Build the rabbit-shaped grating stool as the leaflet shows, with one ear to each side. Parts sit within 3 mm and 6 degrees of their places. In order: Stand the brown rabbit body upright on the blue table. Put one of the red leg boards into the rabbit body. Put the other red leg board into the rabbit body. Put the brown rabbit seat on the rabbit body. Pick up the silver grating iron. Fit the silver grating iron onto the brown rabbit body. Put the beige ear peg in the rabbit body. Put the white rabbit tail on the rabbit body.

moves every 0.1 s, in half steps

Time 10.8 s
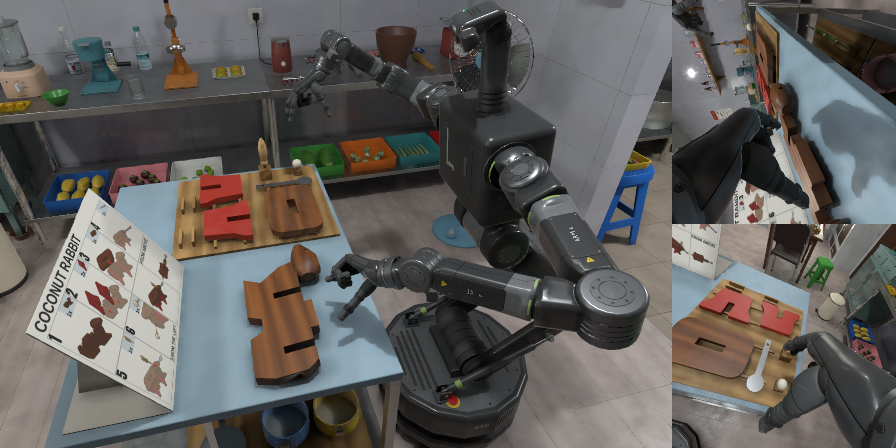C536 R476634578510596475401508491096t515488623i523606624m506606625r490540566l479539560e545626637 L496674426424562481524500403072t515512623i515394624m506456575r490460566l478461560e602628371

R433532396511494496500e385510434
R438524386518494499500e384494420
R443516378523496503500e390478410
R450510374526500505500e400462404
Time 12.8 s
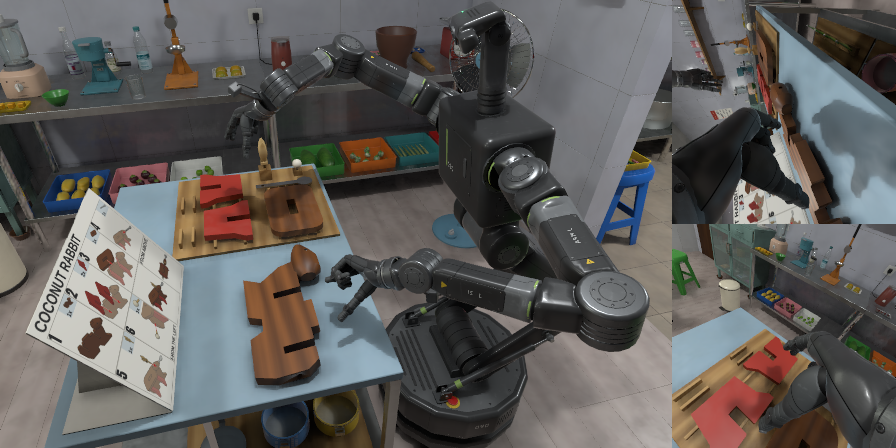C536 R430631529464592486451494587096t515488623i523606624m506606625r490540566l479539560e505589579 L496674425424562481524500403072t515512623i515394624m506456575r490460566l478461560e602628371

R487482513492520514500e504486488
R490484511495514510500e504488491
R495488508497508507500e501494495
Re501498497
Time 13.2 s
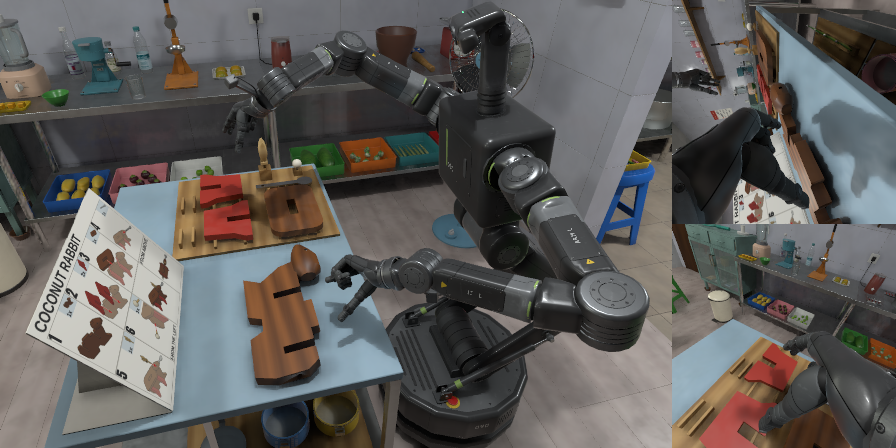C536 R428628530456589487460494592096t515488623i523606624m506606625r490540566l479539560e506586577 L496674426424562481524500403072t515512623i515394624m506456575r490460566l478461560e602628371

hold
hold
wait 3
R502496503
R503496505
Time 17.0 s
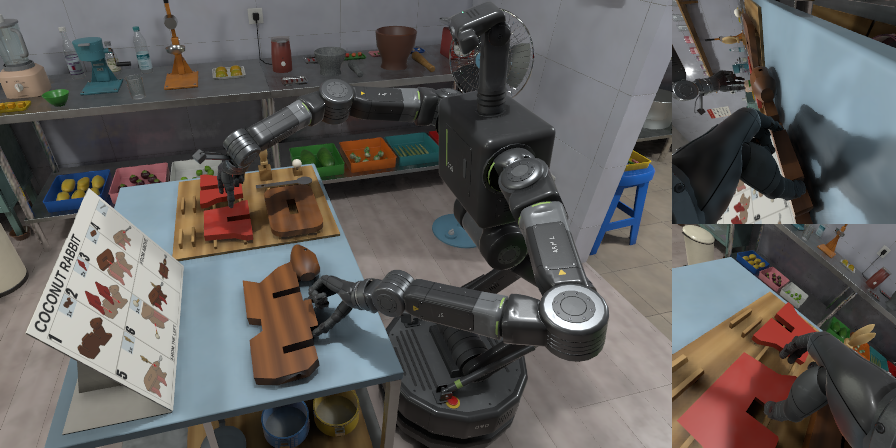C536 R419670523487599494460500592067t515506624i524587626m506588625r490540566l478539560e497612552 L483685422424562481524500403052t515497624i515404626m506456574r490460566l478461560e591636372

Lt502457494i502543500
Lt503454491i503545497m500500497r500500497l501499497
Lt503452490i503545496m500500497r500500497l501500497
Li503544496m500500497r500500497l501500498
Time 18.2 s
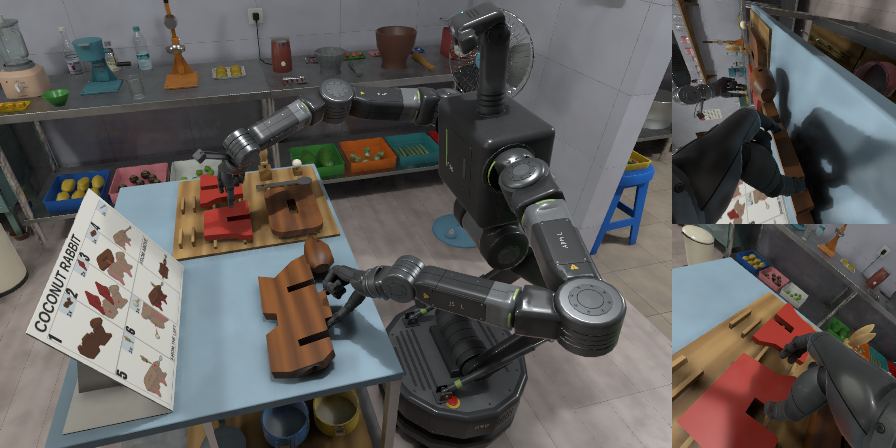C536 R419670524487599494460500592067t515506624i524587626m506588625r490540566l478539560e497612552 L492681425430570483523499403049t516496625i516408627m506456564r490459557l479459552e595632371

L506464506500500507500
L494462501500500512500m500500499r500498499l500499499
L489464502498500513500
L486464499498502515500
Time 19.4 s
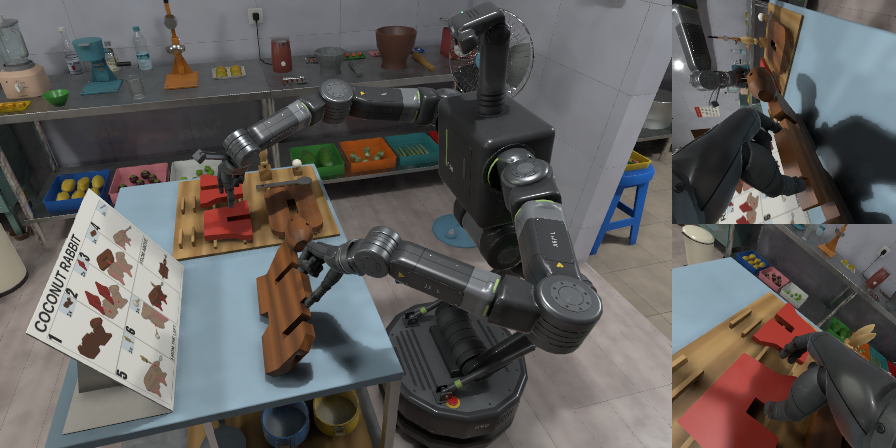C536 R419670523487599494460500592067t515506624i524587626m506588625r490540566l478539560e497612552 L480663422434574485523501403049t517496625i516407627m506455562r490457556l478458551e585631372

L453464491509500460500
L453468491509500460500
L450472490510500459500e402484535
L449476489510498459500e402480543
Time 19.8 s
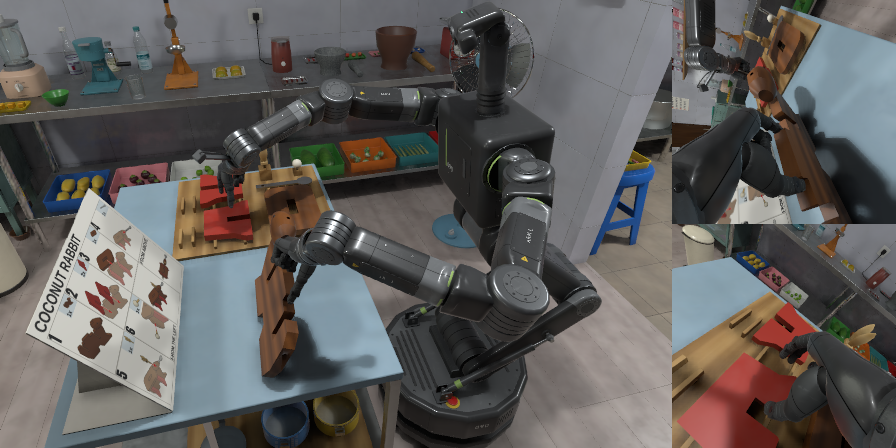C536 R419670523487599494460500592067t515506624i524587626m506588625r490540566l478539560e497612552 L472659420457590491522500402049t516496625i516407627m506455562r490457556l478458551e566630378

L447480490511498461500e400478551
L450486490510500462500e399478561
L452490489510500462500e398474571
L454496490509498464500
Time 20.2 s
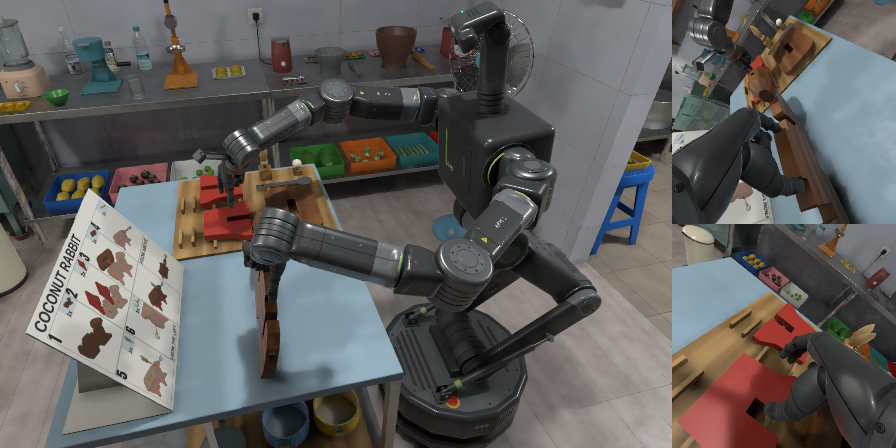C536 R419670524487599494460500592067t515506624i524587626m506588625r490540566l478539560e497611552 L462656418487599497522500402049t515496625i515407627m506455562r490457556l478458551e547625389

L459498490509498469500
L466502490506498475500
L477502493505500481500
L489502497505500490500
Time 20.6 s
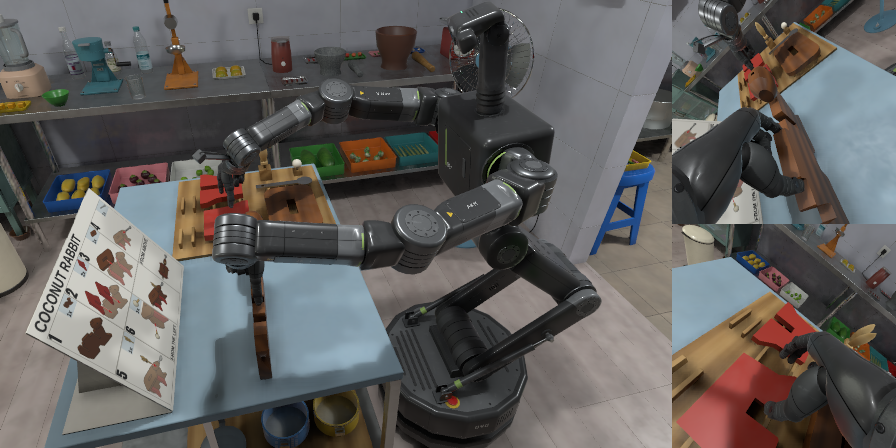C536 R419670524487599494460500592067t515506624i524587626m506588625r490540566l478539560e497611552 L456656417503600500522500402049t515496625i515407627m506455562r490457556l478458551e531619406

hold
L503502498503498501500
hold
hold
L504504500t502475498i501522501
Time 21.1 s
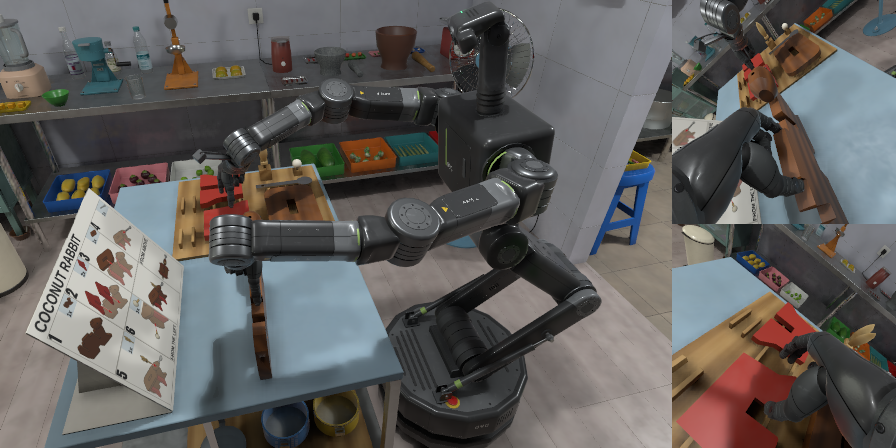C536 R419670524487599494460500592067t515506624i524587626m506588625r490540566l478539560e497611552 L456656417504600501522500403049t515496625i515407627m506455562r490457556l478458551e529618409

Lt501500500i500501500
Lt500501500i500499500
Lt500501500i500499500
L504502500500500500500t500501500i500499500
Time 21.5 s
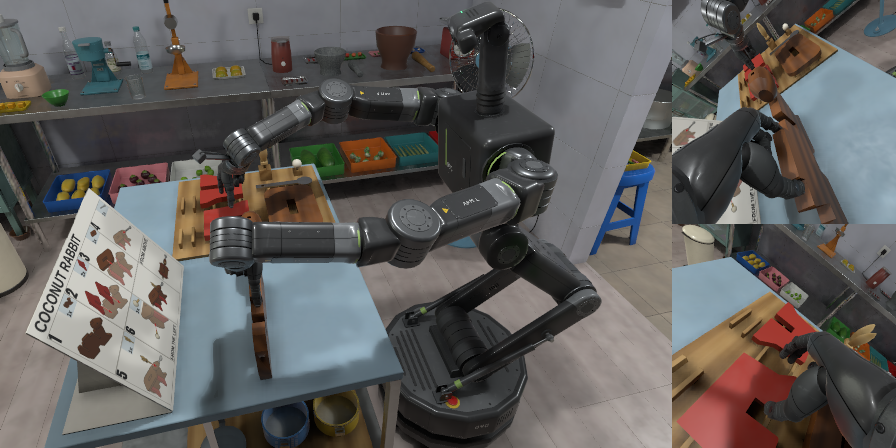C536 R419670524487599494460500592067t515506624i524587626m506588625r490540566l478539560e497611552 L456657417504600502523501403054t514498625i515403626m506455562r490457556l478458551e529619409

Lt500502500
Lt501512499i501496499m500501504r500502504l500502503
Lt501517497i500493498m500501506r500501504
Lt501516496i500491497m500500507r500502507l501502506
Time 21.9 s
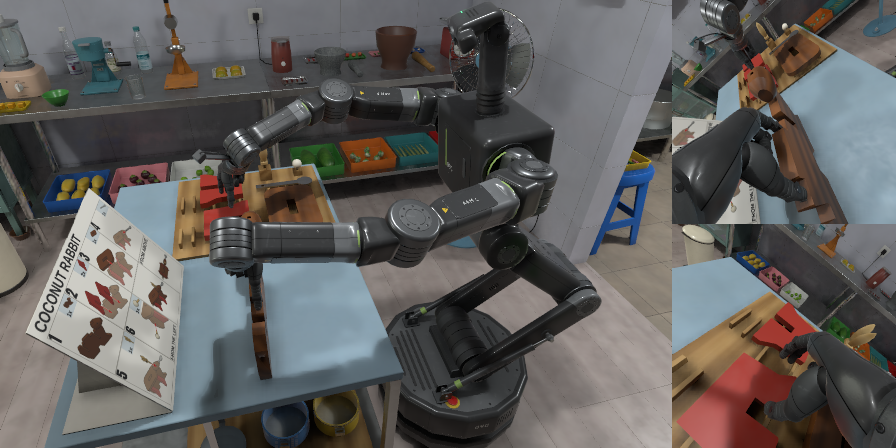C536 R419670524487599494460500592067t515506624i524587626m506588625r490540566l478539560e497611552 L456657417504600501522500403062t515506624i515401626m506456564r490458558l478459552e529619409

Lt501510496i500491497m500500506l500500504
Lt500501500m500500506r500500503l501500502
Lt499496501r500500502l500500502
Lt499495502i500501500r500500502
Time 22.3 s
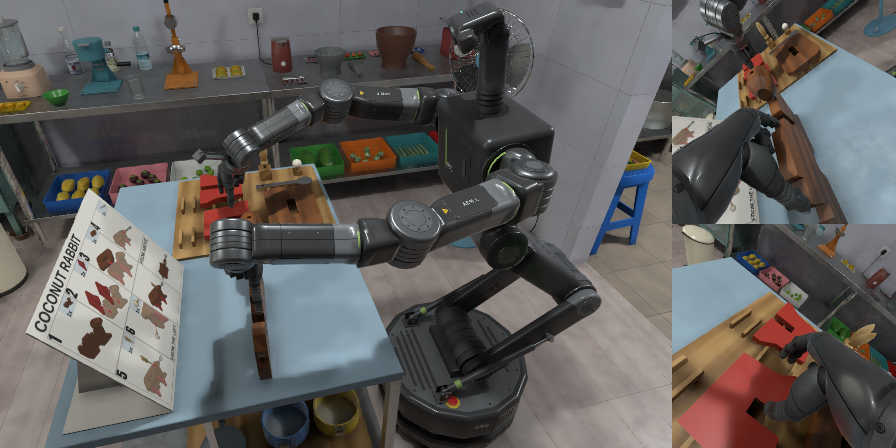C536 R419670523487599494460500592067t515506624i524587626m506588625r490540566l478539560e497611552 L456657417504600501523500403077t515516622i515391623m506456573r490459563l478460557e529619409

L504496502i500503501
Lr500500502l500500501
hold
Ll501500501
hold
Ll501501501
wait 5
L504484502
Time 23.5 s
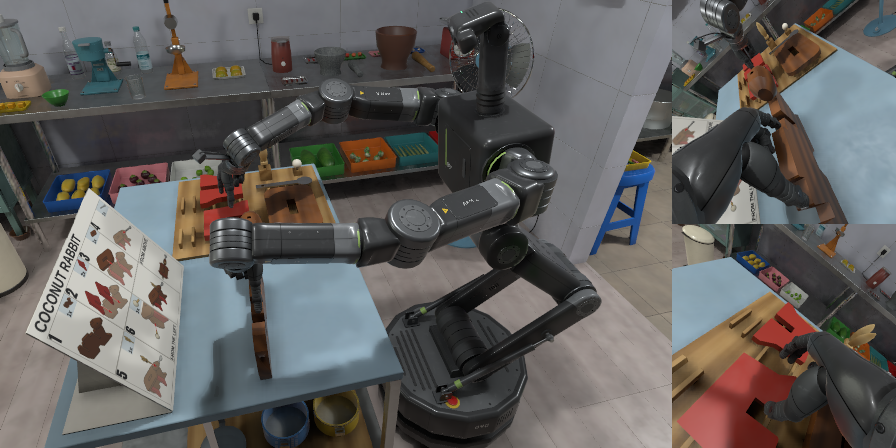C536 R419670524487599494460500592067t515506624i524587626m506588625r490540566l478539560e497611552 L456657417504600501523500403072t515513623i515394623m506456574r490459566l479461560e529619409

L504458502
L504434511503498505500
L508424525506496513500
L514426538509496523500
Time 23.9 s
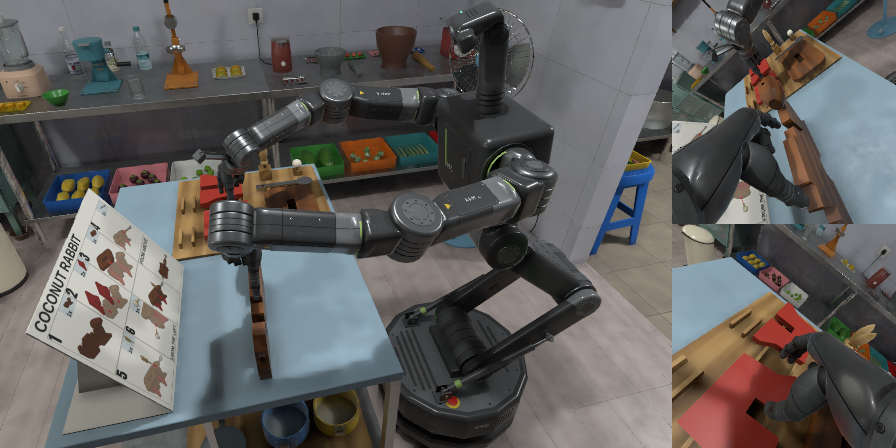C536 R419670524487599494460500592067t515506624i524587626m506588625r490540566l478539560e497611553 L455649418502600503523502403072t515513623i515394624m506456574r490459566l479461560e531615407

L517434551513496529500e557512428
L518444561517494536500
L518446573520492541500
L521444581523492547500
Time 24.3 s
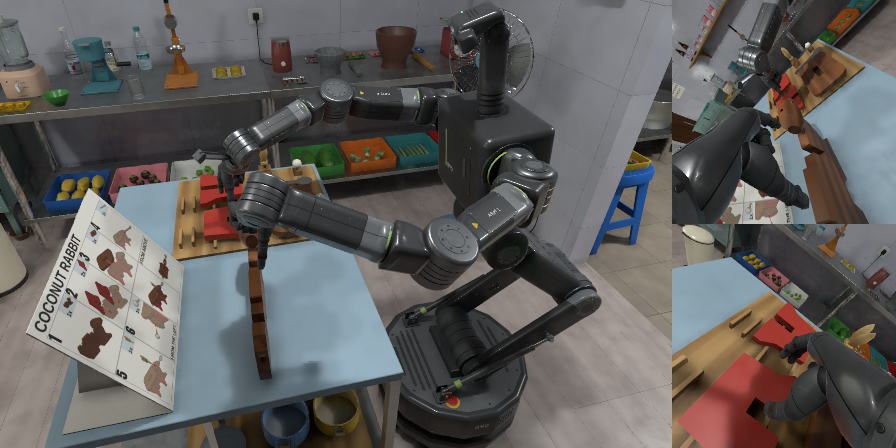C536 R419670523487599494460500592067t515506624i524587626m506588625r490540566l478539560e497611552 L458636430478597512525517405072t515513623i515394624m506456574r490459566l479461560e543619393

L521442585524492551500
L521442585524492551500
L519444586524492551500
L518444585524492551500e533528480
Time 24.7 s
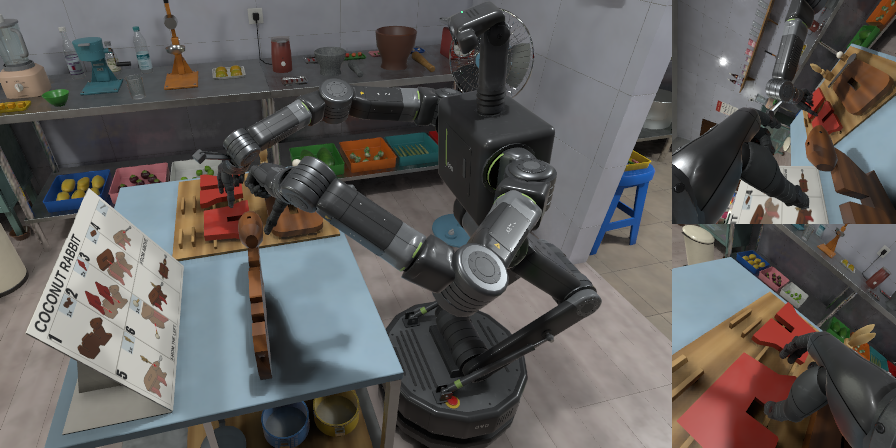C536 R419670523487599494460500592067t515506624i524587626m506588625r490540566l478539560e497611552 L460624446447582523521539410072t515513623i515394624m506456574r490459566l479461560e552626385

L519446586524492551500e526524485
L518446585523492549500e516520492
L517454579521494543500e504518500
L512458567518494538500e498510504
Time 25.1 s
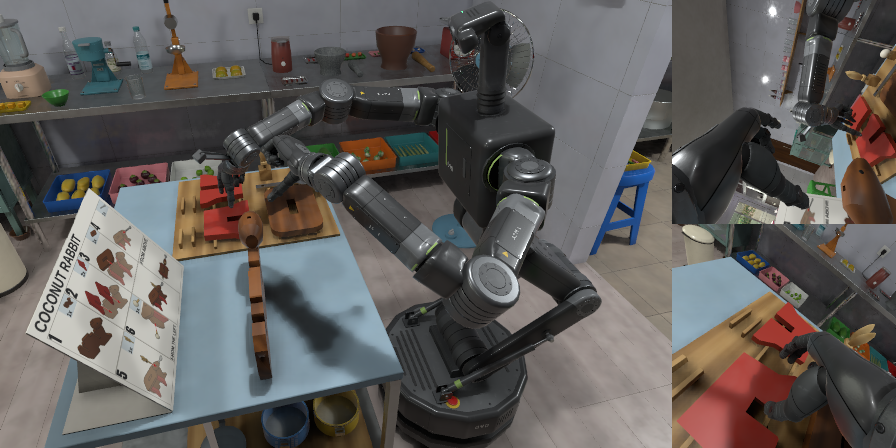C536 R419670523487599494460500592067t515506624i524587626m506588625r490540566l478539560e498611552 L462615460426560530512555417072t515513623i515394624m506456574r490459566l479461560e556629383

L511474545513496525500e497506502
L507486524e497504502
Le498502501
hold
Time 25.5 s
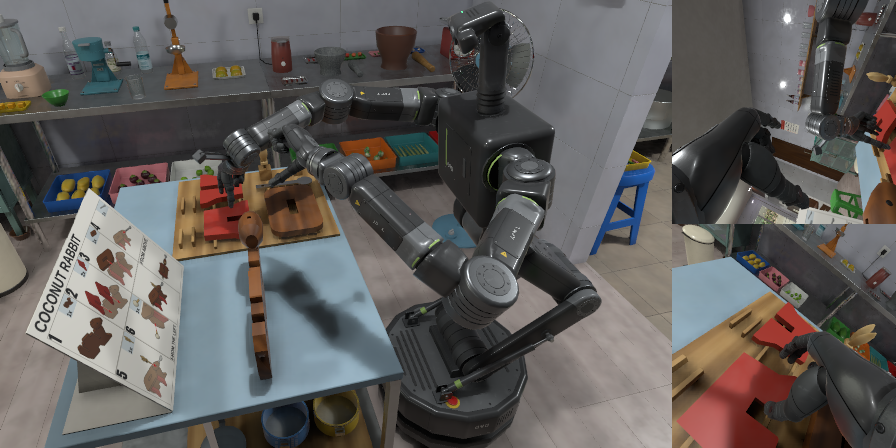C536 R419670523487599494460500592067t515506624i524587626m506588625r490540566l478539560e497612552 L463610467417546532505562422072t515513623i515394624m506456574r490459566l479461560e556630383

hold
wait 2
L502496503
L503496505
hold
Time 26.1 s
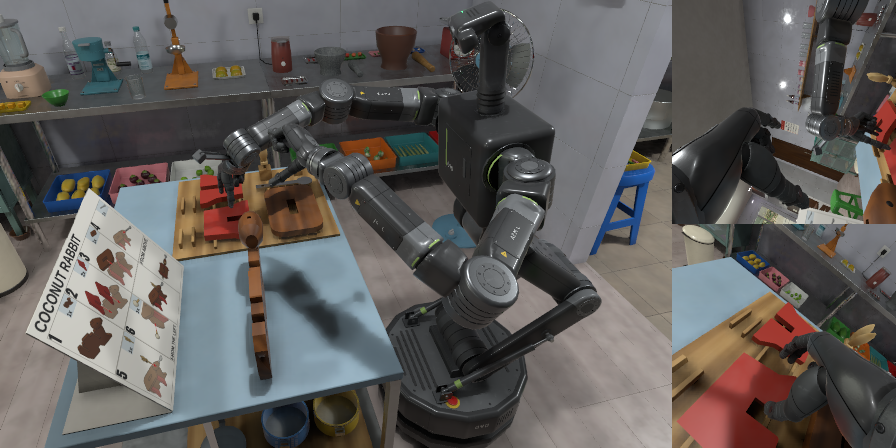C536 R419670523487599494460500592067t515506624i524587626m506588625r490540566l478539560e497612552 L464610467417546532505562422072t515513623i515394624m506456574r490459566l479461560e556630383

hold
L502496503
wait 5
Lm500500501
Li502500500m499499511r500502505l500500501
Li504500501m498491532r499501523l501502514
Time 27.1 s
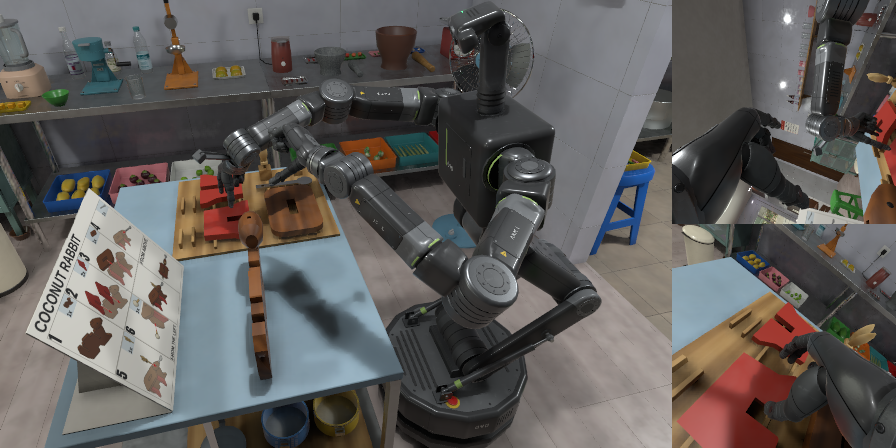C536 R419670524487599494460500592067t515506624i524587626m506588625r490540566l478539560e497612552 L464610467417546532505562422072t515513623i516394624m506456577r490460567l479461560e556630383

Li505500501m498463547r496473550l499490538
Lm498441537r497439548l493459546
Lm500448517r498440529l491438528
Lm501475502r500459505l494449505
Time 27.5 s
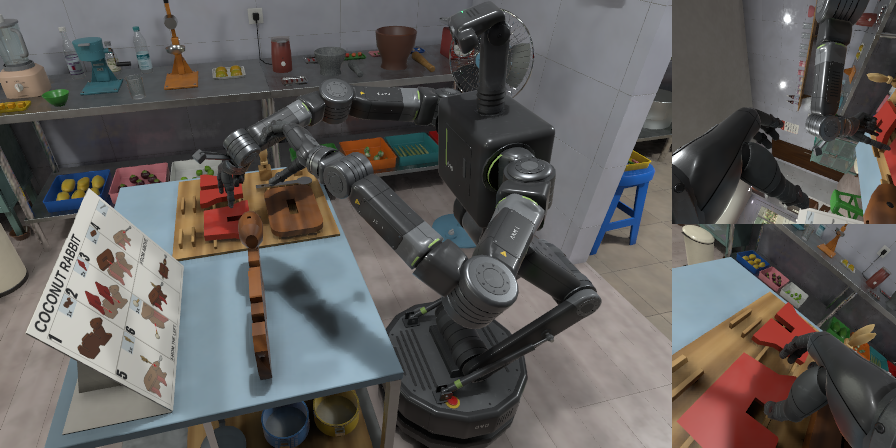C536 R419670523487599494460500592067t515506624i524587626m506588625r490540566l478539560e497612552 L464610467417546532505562422094t515513623i520395624m503411625r487421622l475438607e556630383

Lm500491499r501484498l499474494
Ll501491496
Lm500497500r500497499
Ll500497499
Ll500498499
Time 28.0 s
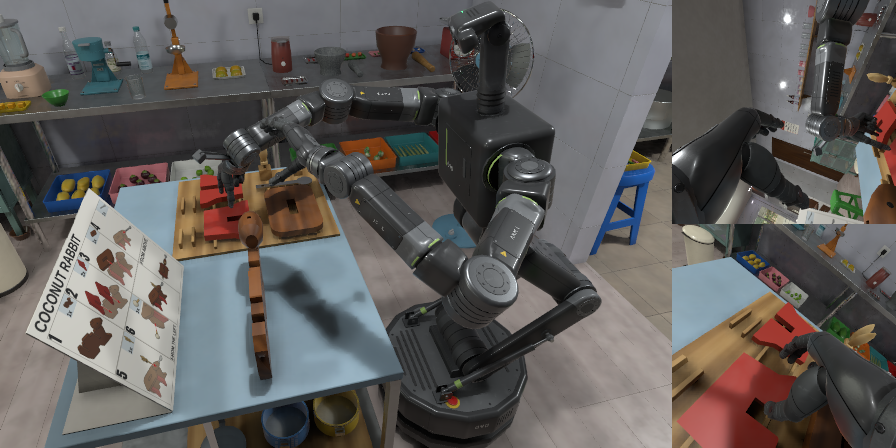C536 R419670523487599494460500592067t515506624i524587626m506588625r490540566l478539560e497612552 L464610467417546532505562422096t515513623i521396625m504394625r487393621l472397603e556630383

hold
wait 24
R501518502
R500538500
R500552500
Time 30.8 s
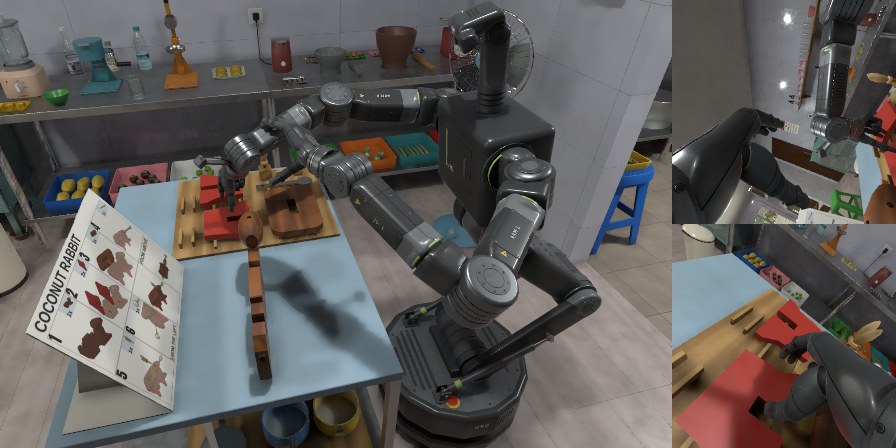C536 R419673523487599494460500592067t515506624i524587626m506588625r490540566l478539560e497614552 L464609467417546532505562422096t515513623i521396625m504394625r487393621l472396602e556630383

R498550501500502500500
R501546502
R503540501
R503522501
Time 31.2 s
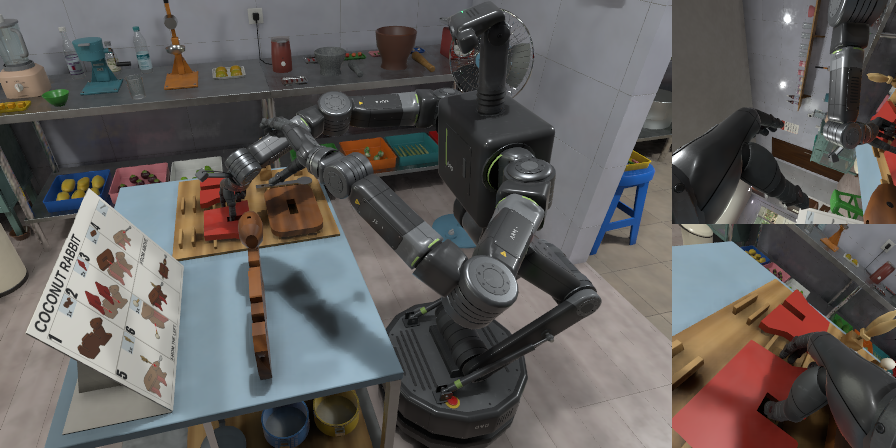C536 R419683523487599495461500592067t515506624i524587626m506588625r490540566l478539560e497620550 L464610467417546532505562422096t515513623i521396625m504394625r487393621l472396602e556630383

hold
R502498503
hold
R502498503
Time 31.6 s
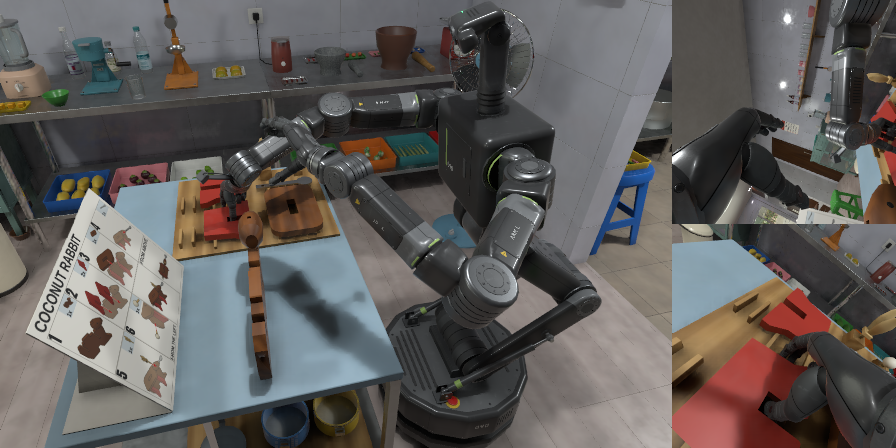C536 R418684523487599495461500592067t515506624i524587626m506588625r490540566l478539560e497620550 L464610467417546532505562422096t515513623i521396625m504394625r487393621l472396602e556630383

hold
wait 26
Rt500505500i500496500m500495500 Lt500489502i500505501m500506501r500506500l500503502
Lt500484502i500510501m500511501r500511500l500508504
Rt500505500i500496500m500495500 Lt500484501i500510500m500512500r500513500l500509504
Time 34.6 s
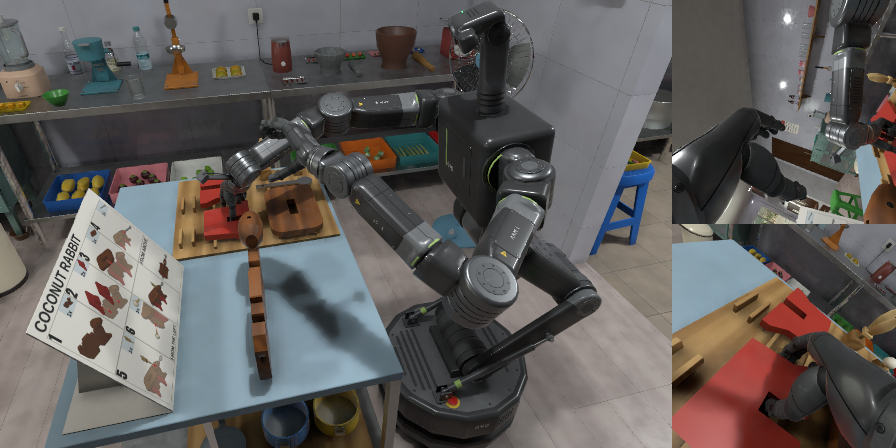C536 R419684523487599495461500592059t515510624i524584626m506584625r490540566l478539560e497620550 L464610467417546532505562422082t515500625i520405627m504402626r487402621l472402605e556630383

Rt500505500i500495500m500495500 Lt500496500i501506499m500511500r500512500l500508504
Ri500495500m500495500 Lt500497500i501505499m500504500r500506500l500506503
Rt500499500i500499500m500495500 Lm500505500r500504500
Rt500505500i500498500m500498500 Lt500494500i499500500m500500499
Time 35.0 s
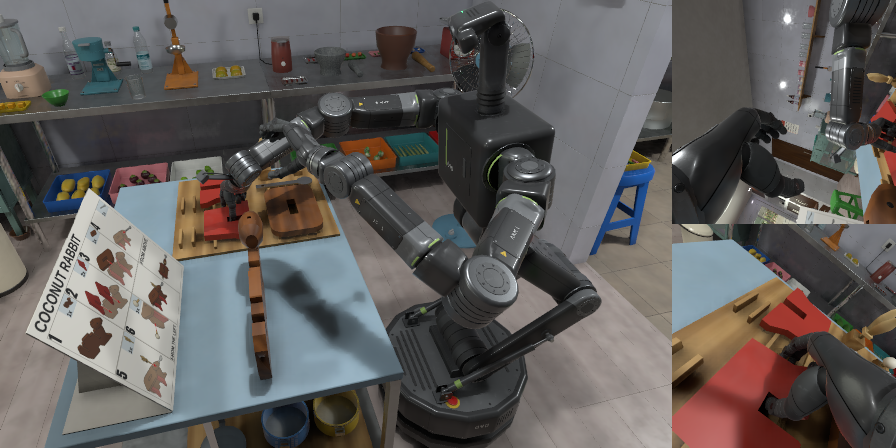C536 R418684523487599495461500592055t515511624i524582626m506580626r490540566l478539560e497620550 L464610467417546532505562422070t515496625i521411625m504410626r487410621l472410609e556630383

Rt501520497i499491499m500492498r500501498l501500498 Lt501485499i499504500m500503499
Rt502535493i499484498m500486496r500500497 Lt501500500i500501500m500501500
Rt503538490i498482497m500483495r500500497l501500497 Lt500504500
Rt503538489i498480496m500481494r500500497
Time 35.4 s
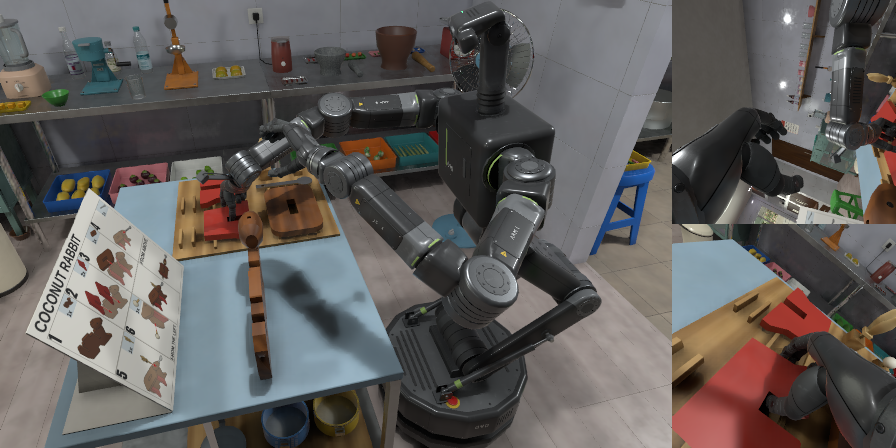C536 R419684523487599495461500592051t516514624i524581625m506580625r490540563l479539557e497621550 L464610467417546532505562422066t515493625i521412625m504411625r487411621l472410609e556630383

Ri498479496m499480494r500500497l501500497
R502484503r500500497
R501460502r500500497l500500498
R502430499498496501500t502538489r500501497l500500498
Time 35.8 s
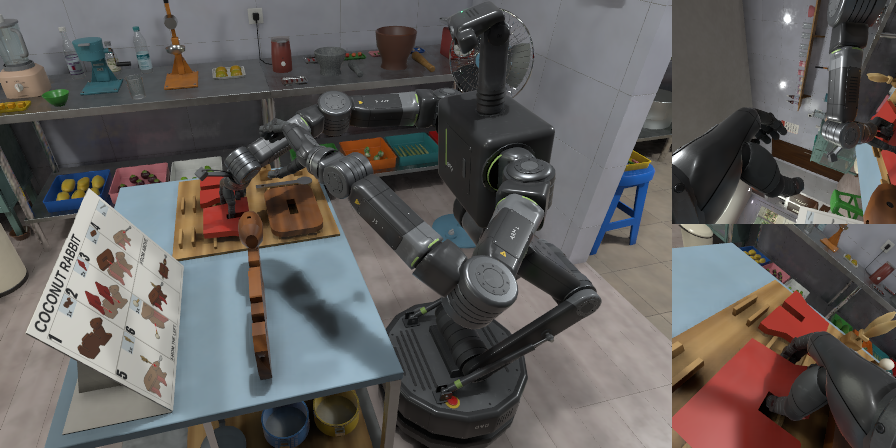C536 R418680523487599495461500592051t516514624i523580625m505579625r490540560l479539554e497619550 L463610467417546532505562422068t515494625i521412625m504411625r487411621l472410609e556630383

R507408491495490503500e503438524
R509398480488480507500r500501498l500501498
R511392468480470514500
R514390457474460518500
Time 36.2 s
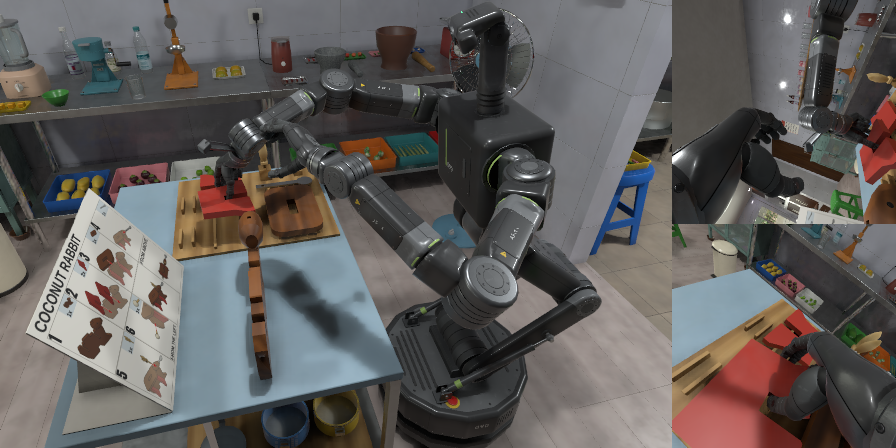C536 R419664519483598487450503587051t515514624i523580625m505579625r490541557l479540552e498607558 L464610467417546532505562422068t515494625i521412625m504411625r487411621l472410609e556630383

R514388454470456520500r499501499l500501499
R515390451469454519500e516452570
R515394451469454519500e515464561
R514402450468452521500t504538489r500501499l500501499e512478556
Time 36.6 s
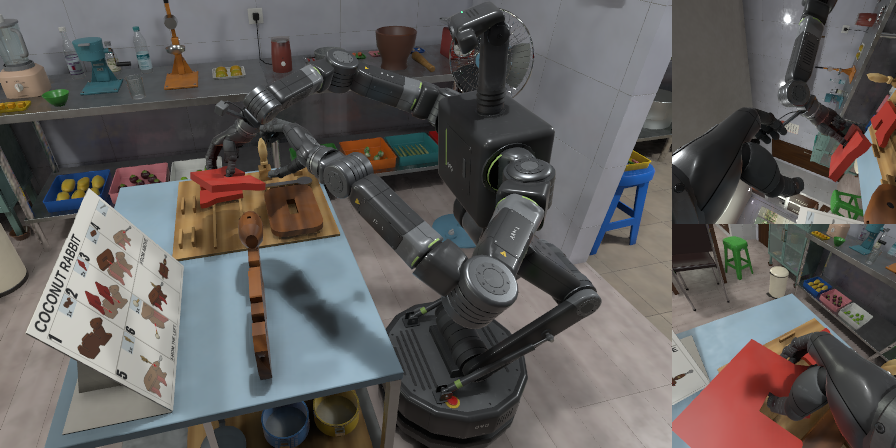C536 R422640507478589460423510563051t514514624i523580625m505579625r490542557l478541551e501597572 L464609467417546532505562422068t515494625i521412625m504411625r487411621l472410609e556630383

R513416448468452521500e510494552
R513432448468452521500
R511446449468454521500
R511460449468452521500
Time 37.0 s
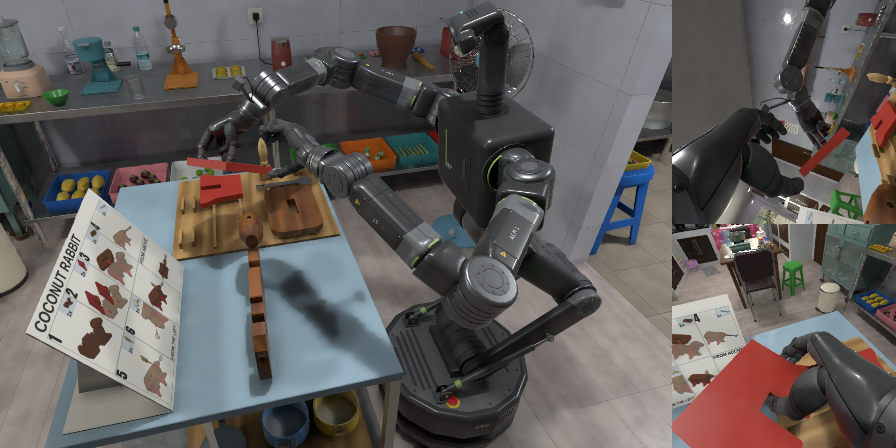C536 R424628496483576437406508534051t514514624i523580625m505579625r490542556l478542551e502597581 L464610468417546532505562422068t515494625i521412625m504411625r487411621l472410609e556630383

R510472447468452521500
R512482446467452520500
R509488445467452520500
R509490448469454519500
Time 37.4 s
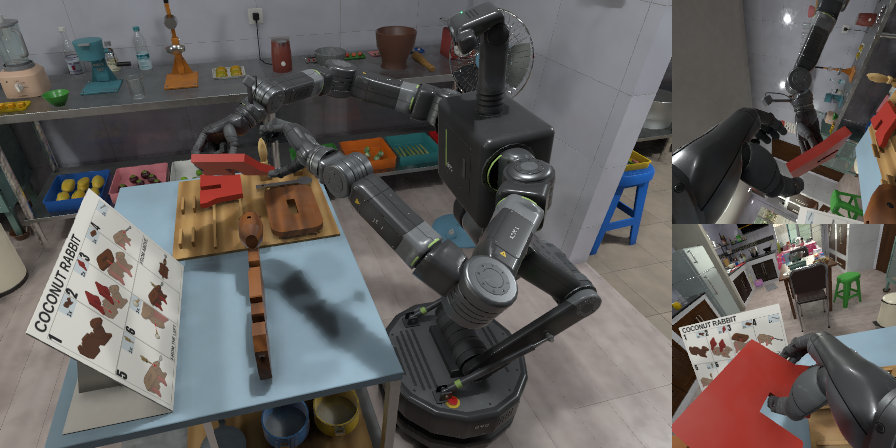C536 R426624484497560420400498502051t514514624i523580625m505580625r490542556l478542551e501606584 L464610468417546532505562422068t515494625i521412625m504411625r487411621l472410609e556630383

R508492455474462518500e486558485
R506492468479472512500e490546483
R504494484488486507500
Rt506538489r500501500
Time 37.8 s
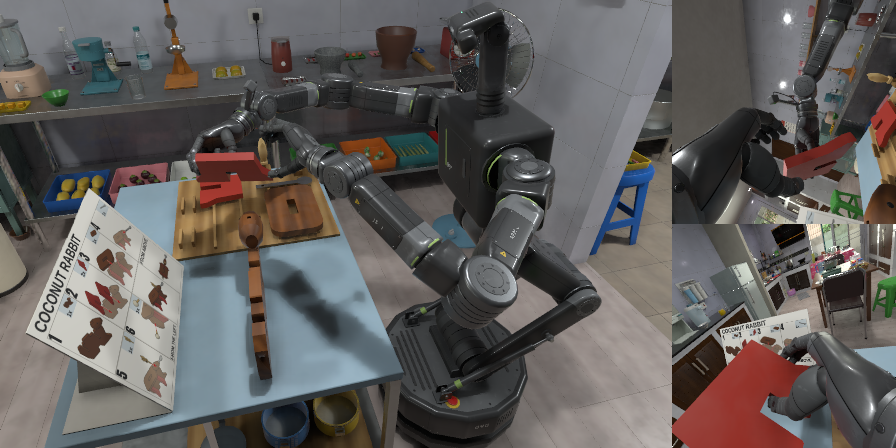C536 R427622478507550414402489486051t513514624i523580625m505580625r490542556l478542551e499615582 L463610468417546532505562422068t515494625i521412625m504411625r487411621l472410609e556630383

R503498501
hold
hold
hold
L481510511500500504500t500496500i500505500m500505500r500505500l500504500
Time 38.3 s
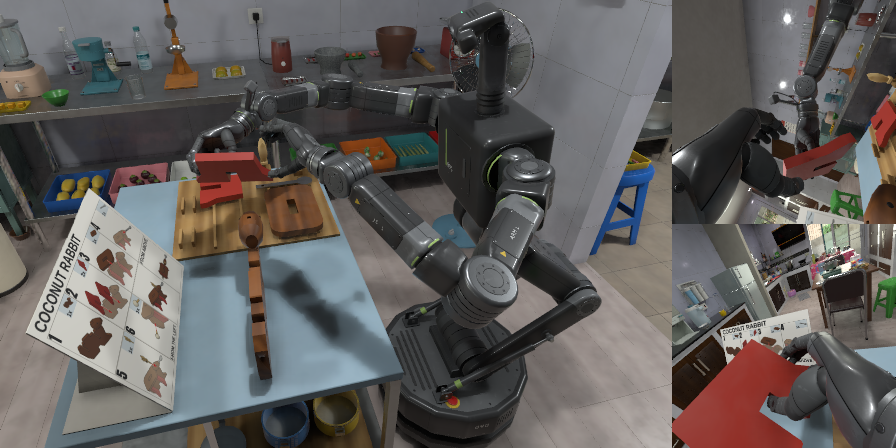C536 R427623478506550414402489486051t514514624i523580625m505579625r490543556l478542551e499615582 L464610468417546532505562422068t515494625i521412625m504411625r487411621l472410609e556630383

L460522522501500509500l500504500
L445532529t500496500i500505500m500505500r500505500l500502500
L442530528501500506500t500496500i500505500m500505500r500505500l499498499
L447528525t500496500i500505500m500505500r500505500l499497498
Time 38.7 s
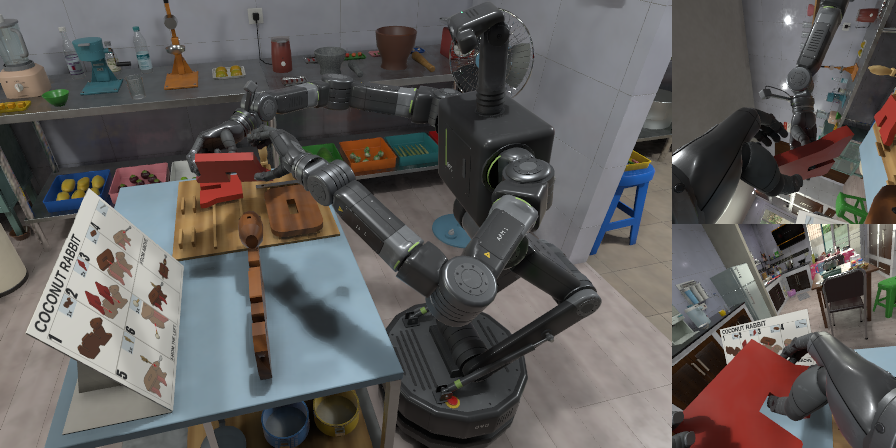C536 R427623478506550414402489486051t514514624i523580625m505579625r490543556l478542551e499615582 L456614471416543532503563422059t515490625i521417625m504416625r488417621l473417611e549634389

L456522520t500496500i500505500m500505500r500505500l499497498
L474512511t500496500i500505500m500505500r500505500l499492498
L491504505t500496500i500505500m500505500r500505500
Lt500496500i500505500m500505500r500505500
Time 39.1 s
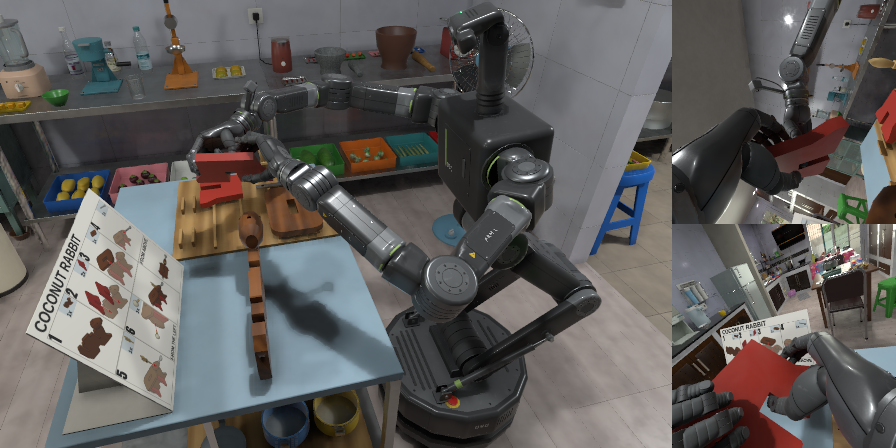C536 R427623478506550414402489486051t514514624i523580625m505579625r490543556l478542551e499615582 L448618474415542532502563423046t515485625i521424626m504424625r488424621l472412610e544637393

Lt500496500i500505500m500505500r500505500
Rt507538489 Lt500495500i500505500m500505500r500505500
Li500506500m500505500r500505500
Lt500496500i500506500m500505500r500505500
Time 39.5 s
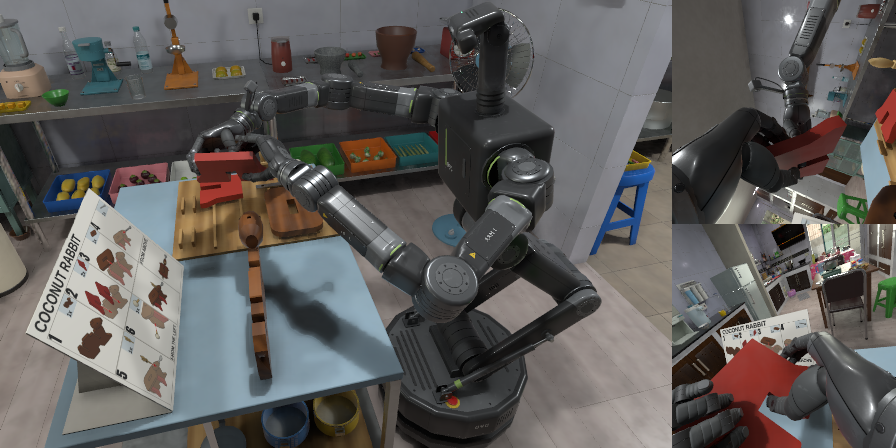C536 R427623478506550414402489486051t516514624i523580625m505579625r490543556l478542551e499615582 L448618474415542532502563423034t515480625i521431626m504430625r488430621l472410609e544638393

Lt500495500i500506500m500505500r500505500
Li500506500m500505500r500505500
Lt500495500i500506500m500505500r500505500
Lt500495500i500506500m500505500r500505500
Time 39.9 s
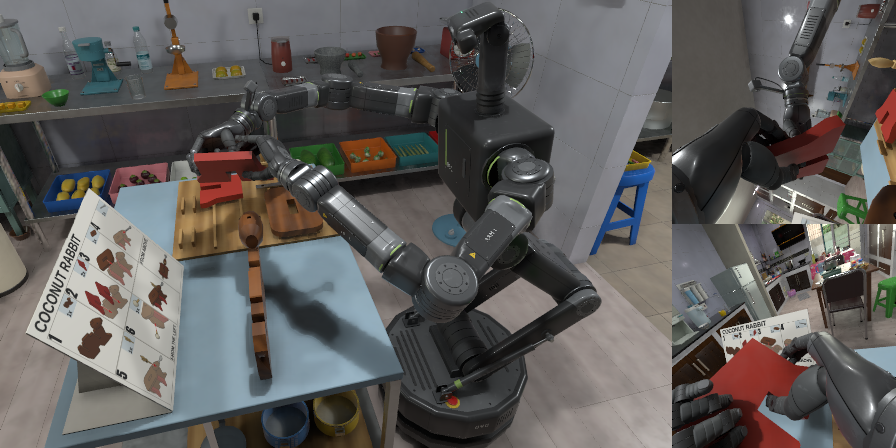C536 R427623478506550414402489486051t516514624i523580625m505579625r490543556l478542551e499615582 L448618474415542532502563423024t515476625i521438626m504436626r488436621l472410609e544637393

Rt504538489m500481495 Lt499495500i500506500m500505500r500505500
Lt499495500i500501500m500505500r500505500
Lt500498500i500500499m500506500r500505500
Lt500498499i500504499m500501499r500506500
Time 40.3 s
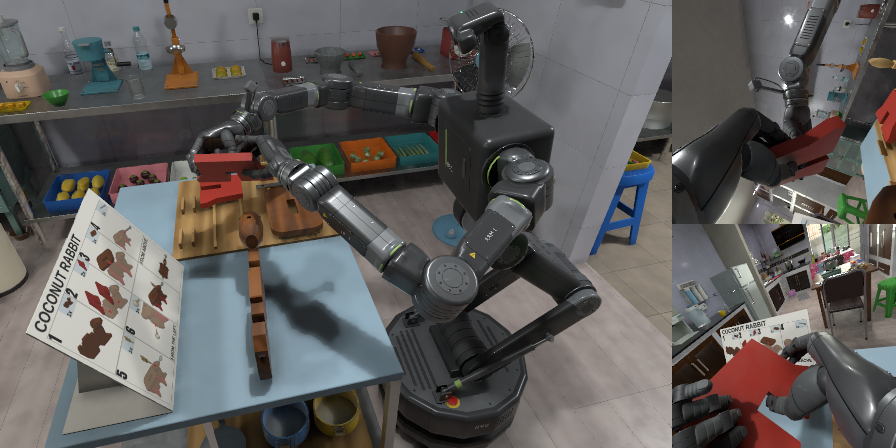C536 R427623478506550414402489487051t516514624i523580625m506579625r490543556l478542551e499615582 L448618474415542532502563423015t515471625i521440626m504441626r488442622l472410609e544637393

L502496499t501485496i499512497m500503498r500502499
Lt503471489i499517494m500506496r500503499l501501500
Lt504462483i499521491m500509496r501505498
L503498501r501505498l501502501
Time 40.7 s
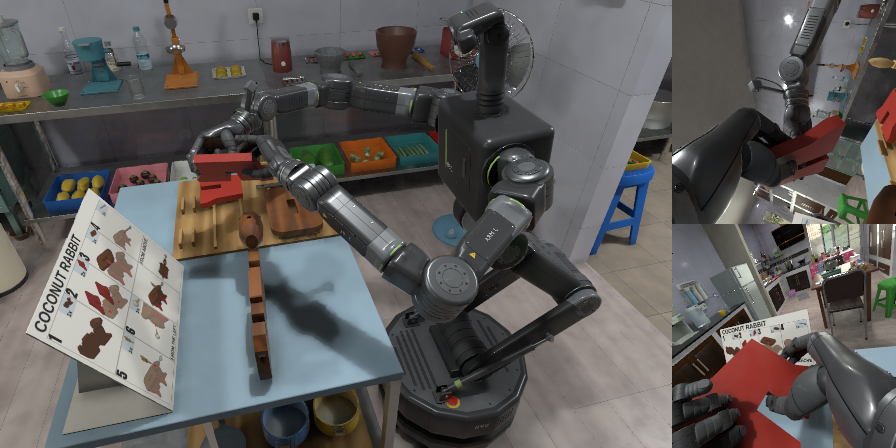C536 R427623478506550414402489487051t516514624i523580625m506579625r490543556l478542551e499615582 L448618474415542532502563423012t516470624i521443626m504442625r487443622l472411609e544638393

Rt503538489 Lm500510496r501506498l500502501
Lt504465484i503522491
Rt501520497i499490499m500490498 Lm501509496r500505498l500501500
Rt501500500i500500501m500499500
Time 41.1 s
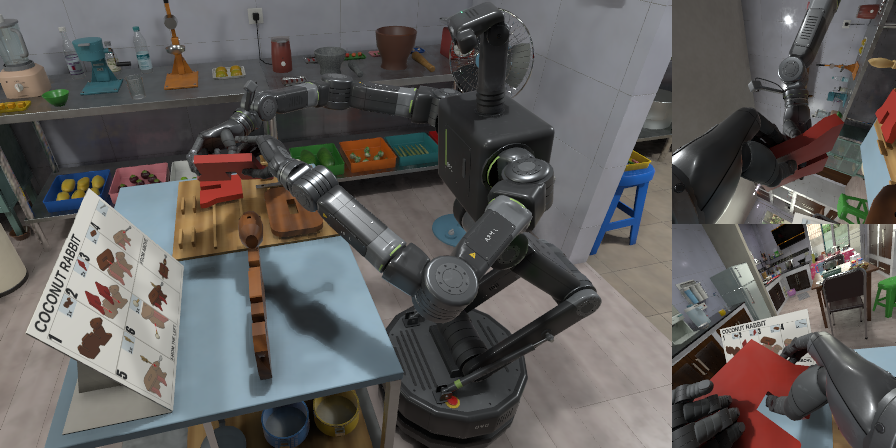C536 R427623478506550414402489486051t516514624i523580625m506579625r490543556l478542551e499615582 L448618474415542532501563422012t515469624i518442626m503443625r488444622l472413610e544638393

Rt500499500i500501500m500501500
Rt500499500i500501500m500501500
Rt500499500i500502500m500502500
Rt500498500i500503500m500503500 Lt501466484i500523489l500495499
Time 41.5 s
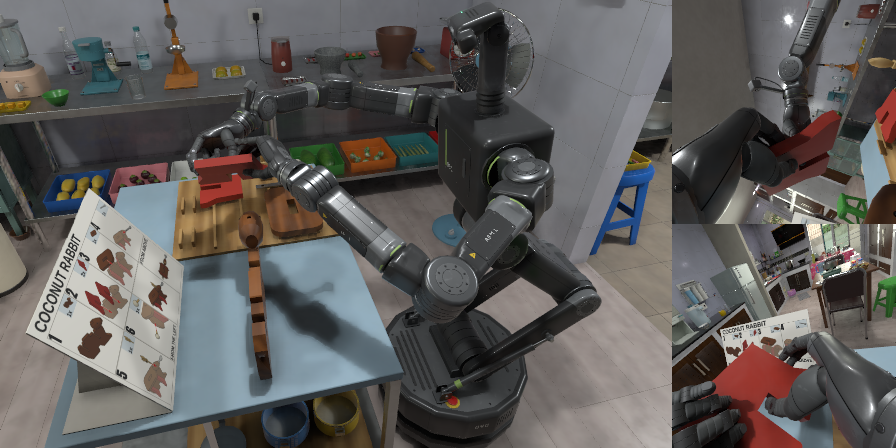C536 R427622478506550414402489486056t516511625i523583626m506581625r490543556l478542551e499615582 L448618474415542532502563423011t518469624i519442626m504443625r487445621l473416611e544638393

Rt500492500i500508500m500508500r500498503l500499503
Rt499492499i500506499r500497504 Lt499466484
Ri500503499m500504500r500498507l501498506
Rt499499500i500499500l501499503
